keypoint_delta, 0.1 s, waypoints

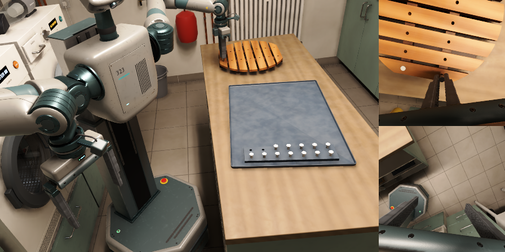R -290 548 463, 0 100 0, -56 0 -83, 128. L 98 721 1557, 0 100 0, 31 0 -95, 14. Base. Camera 791, -7 60 79, 99 12 0

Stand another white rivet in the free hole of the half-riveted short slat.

R500500500 L499512500497501512504501487 B500500500
